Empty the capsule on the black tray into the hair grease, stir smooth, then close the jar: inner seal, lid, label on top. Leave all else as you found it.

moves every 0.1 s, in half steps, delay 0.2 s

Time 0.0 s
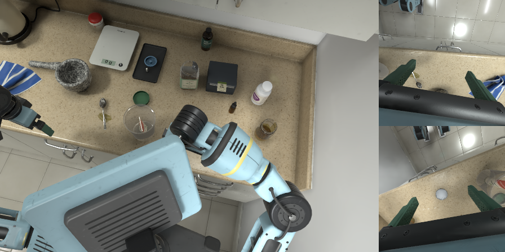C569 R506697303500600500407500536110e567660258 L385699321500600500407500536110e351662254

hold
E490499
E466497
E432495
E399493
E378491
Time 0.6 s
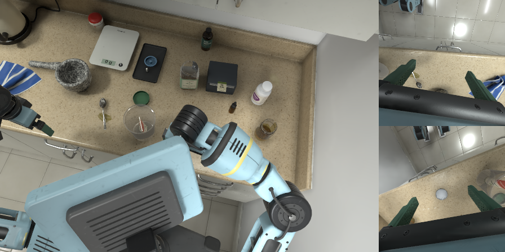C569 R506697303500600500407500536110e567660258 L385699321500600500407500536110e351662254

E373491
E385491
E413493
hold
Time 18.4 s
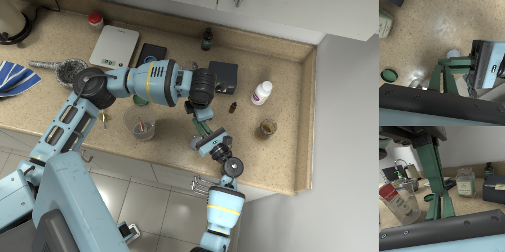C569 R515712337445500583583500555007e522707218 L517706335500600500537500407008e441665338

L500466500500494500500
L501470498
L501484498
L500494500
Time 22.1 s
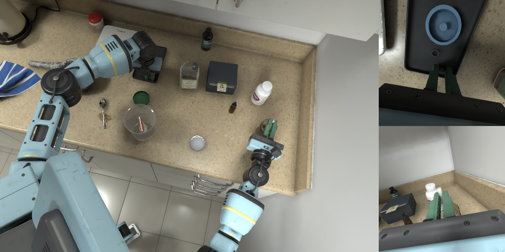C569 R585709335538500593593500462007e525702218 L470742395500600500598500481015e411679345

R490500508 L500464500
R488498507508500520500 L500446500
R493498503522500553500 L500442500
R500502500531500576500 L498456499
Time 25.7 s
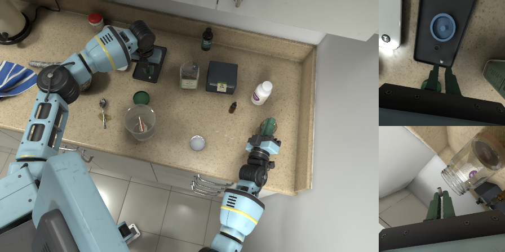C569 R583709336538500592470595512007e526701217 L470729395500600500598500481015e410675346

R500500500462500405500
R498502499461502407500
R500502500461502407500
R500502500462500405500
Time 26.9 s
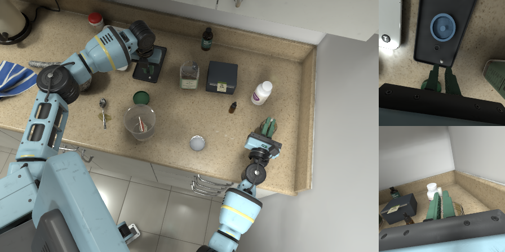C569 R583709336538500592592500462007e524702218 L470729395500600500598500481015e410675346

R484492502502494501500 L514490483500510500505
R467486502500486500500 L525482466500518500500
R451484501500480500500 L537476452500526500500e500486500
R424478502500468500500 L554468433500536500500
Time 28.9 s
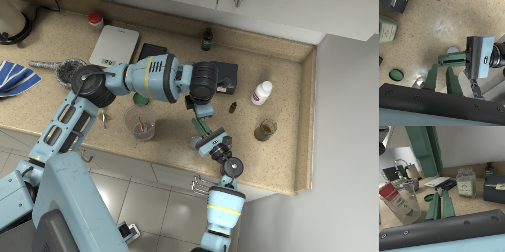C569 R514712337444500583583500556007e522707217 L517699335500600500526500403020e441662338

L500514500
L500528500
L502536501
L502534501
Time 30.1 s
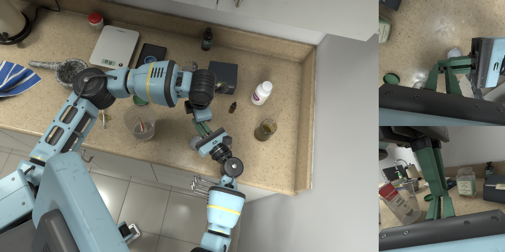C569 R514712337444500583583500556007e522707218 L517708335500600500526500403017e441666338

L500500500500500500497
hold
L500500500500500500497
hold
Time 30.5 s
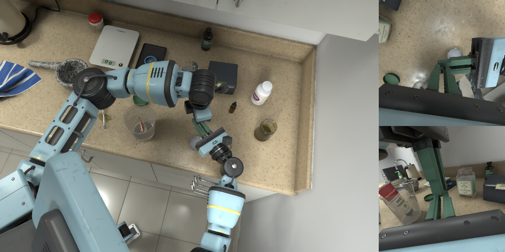C569 R514712337444500583583500556007e522707218 L517708335500600500526500403011e441666338

L500500500500500500497
hold
hold
hold
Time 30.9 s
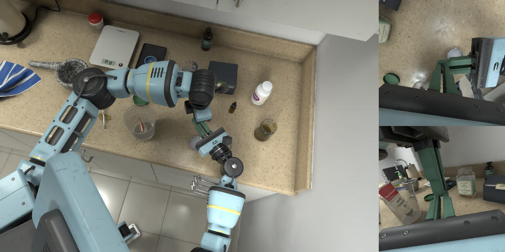C569 R514712337444500583583500556007e522707218 L517708335500600500526500403007e441666338

R500500500500500500515
hold
hold
hold
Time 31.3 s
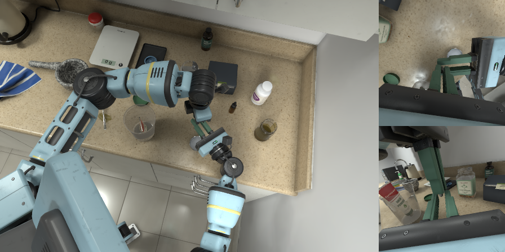C569 R514712337444500583583500556022e522707218 L517708335500600500526500403007e441666338

R506500492 L500496500
R516500479 L500488500
R527500463496502499500 L500480500
R529498449490504501500 L496472502500498500500
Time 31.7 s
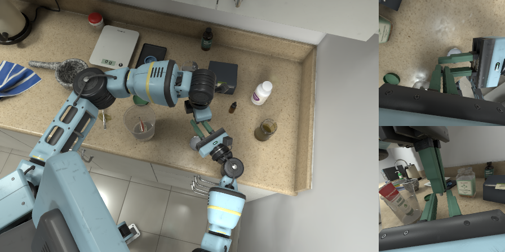C569 R517712334445500583583500555022e524708215 L517707335500600500526500403007e441666338

R525500440481508504500 L489472512500494500500
R514502440467514507500 L478480529500486500500
R503502442457518510500 L468490541500478500500e471490512
R496502445455520511500 L460496553500472500500
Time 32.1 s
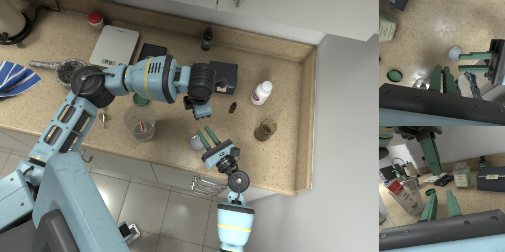C569 R521712321452514586587513547022e538710199 L514702339500600500533500406007e439664339

R494504448455520511500 L453502560499470502500
R493500450453520512500 L451504563500468500500
R492504447452520514500 L450508565500468500500
R493506442451522513500 L449508567500466500500
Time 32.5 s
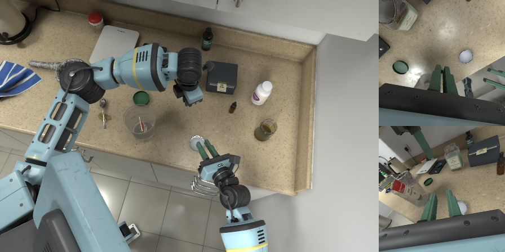C569 R520713311461536585591530528022e552686188 L505702350500600500551500414007e430664342

R493508438447526511500e489342498 L445508572500464500500
R494504436448530509500e472344503 L444514573500462500500
R494502433450534507500 L445524572500460500500
R492506432451538506500 L447540568501460503500
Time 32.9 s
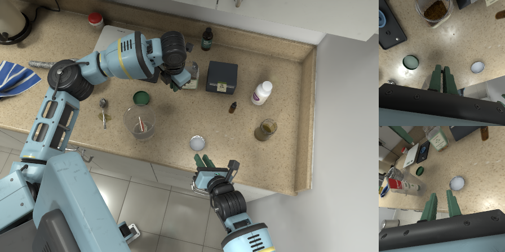C569 R519713298473562574590543497022e551653187 L494704366501600500572499431007e421665344

R497500433456542502500 L449542567502462501500e468510505
R497502433458546498500 L451550563500462500500
R495500432459548497500e441424509 L452550562500462500500
R495498432460548495500e467460502 L454552563500462500500
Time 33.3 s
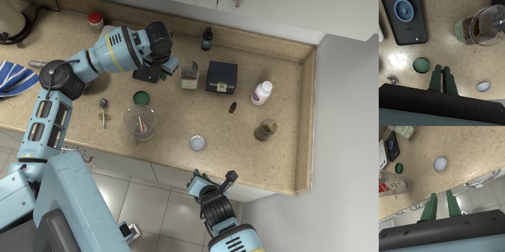C569 R519714283491583555582537457022e538628188 L483713380500600500589500455007e414669345

R497500433463548495500e490488501 L455552564500462500500
R495500432463548495500e498500503 L454554563500462500500
R493496431463548495500e499504509 L454550563501462498500
R491496441466540497500e498504511 L457544553502468501500
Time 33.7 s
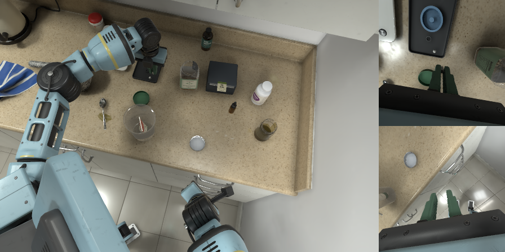C569 R519713266512596526557515419022e534622188 L471726395500600499599500486007e412673346

R492496458475528498500e494502513 L472528534502478501500
R495500475484516499500 L489516517500488500500
R498498489493508500500 L498502506
hold
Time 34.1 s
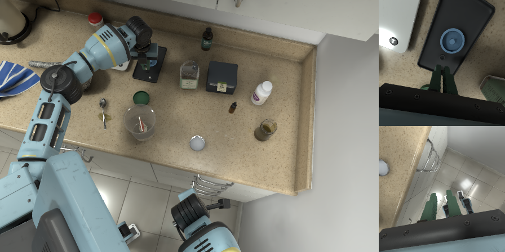C569 R518712259517598509541501409022e533622190 L466731402500600500600500500007e413675346

L500500500
hold
L501504503
L500512507
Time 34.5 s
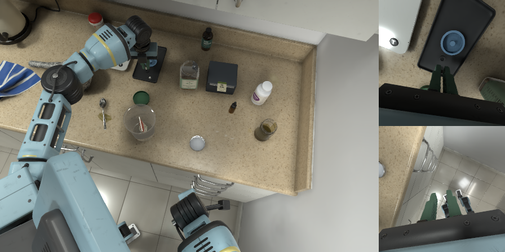C569 R517712258517598508540500408022e533622190 L466731402500600500600500500007e413675346

L499520509
L500524507
L501522506
L501514503
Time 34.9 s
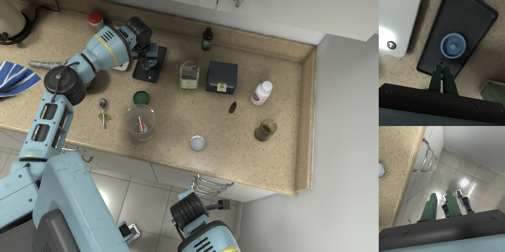C569 R517712258517598508540500408022e533622190 L466736404500600500600500500007e415677345

L500506500
L500502500
hold
hold
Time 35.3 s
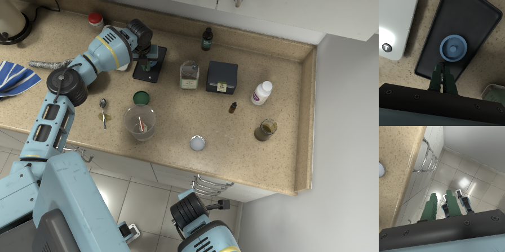C569 R517712258517598508540500408022e533622190 L466737404500600500600500500007e416678345

hold
L500502500
hold
L500506500
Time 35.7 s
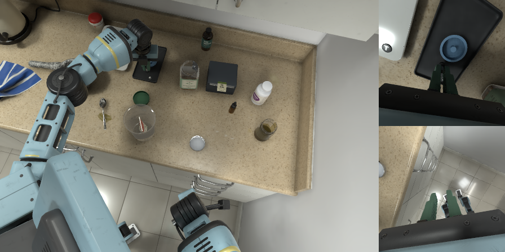C569 R517712258517598508540500408022e533622190 L466737404500600500600500500007e416678345

L500506500
L500508500
L500508500
hold
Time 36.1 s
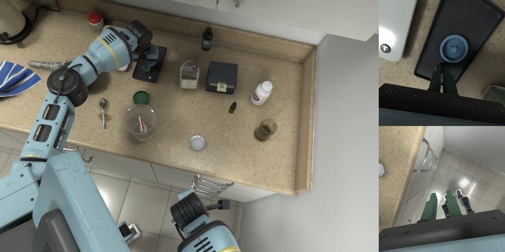C569 R517712258517598508540500408022e533622190 L466739404500600500600500500007e416678345

hold
hold
hold
hold
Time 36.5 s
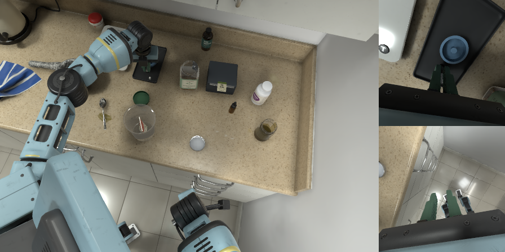C569 R517712258517598508540500408022e533622190 L466739404500600500600500500007e416678345

hold
hold
hold
L500500500500500500506
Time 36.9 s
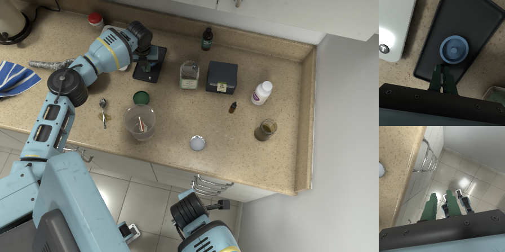C569 R517712258517598508540500408022e533622190 L466739404500600500600500500007e416678345

hold
hold
hold
L500498500
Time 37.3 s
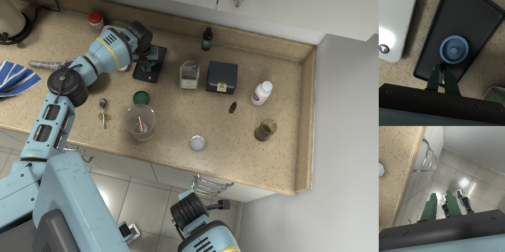C569 R517712258517598508540500408022e533622190 L466739404500600500600500500013e416678345

L498488499
L499474497
L497454486
L493440474500498500500
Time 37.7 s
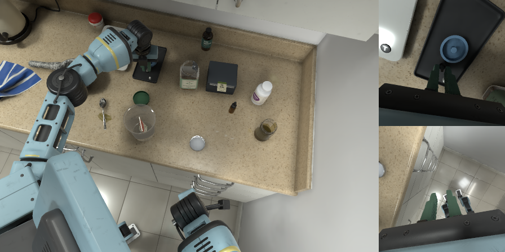C569 R517712258517598508540500408022e533622190 L466735403500600500600500500013e415677345

L488434456500490500500
L483436443500478500522
L477446441500460500500
L474458449499446502500
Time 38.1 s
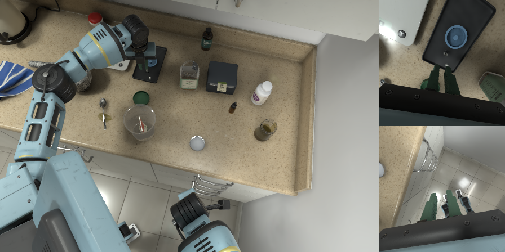C569 R517712258517598508540500408022e533622190 L463721394500600501599500512025e403673346

L476466457499440502500
L477470463499440502500
L476470465500440500500
L476472465500440500500e462488492
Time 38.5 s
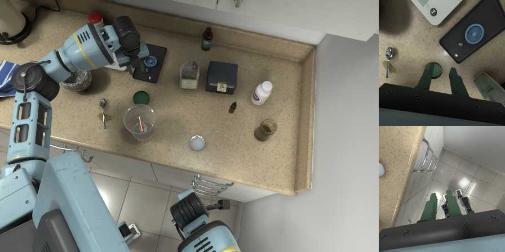C569 R517712258517598508540500408022e533622190 L458715385500600502588500548035e393672345

L476472465498440499500
L476472465498440499500
L476472465500440500500
L476474465500440500500
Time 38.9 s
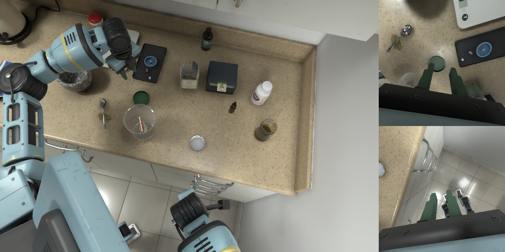C569 R517712258517598508540500408022e533622190 L452708377500600503553498585035e385670343

L477478466500440500500
L477482466500440500500
L477490466500440500500
L477500466498440499500
